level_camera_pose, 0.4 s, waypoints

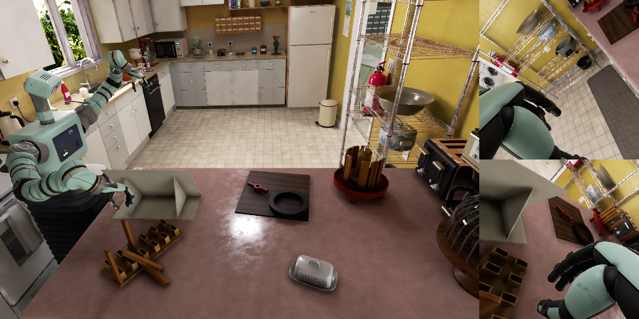R -450 616 788, 1 100 1, 82 -1 57, 21, tips 13 23 104, 20 56 105, 5 56 105. L -584 424 1600, 0 100 0, -98 0 -18, 39, tips 13 -4 105, 13 -75 105, 5 -36 62. Base. Camera 879, -3 50 87, 100 5 0
R388654447501600501582499557021t500500500i500500500m500500500 L354606650500600500402500482039t500500500i500500500m500500500 B500500500

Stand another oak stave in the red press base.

R380670452500600501560499580021
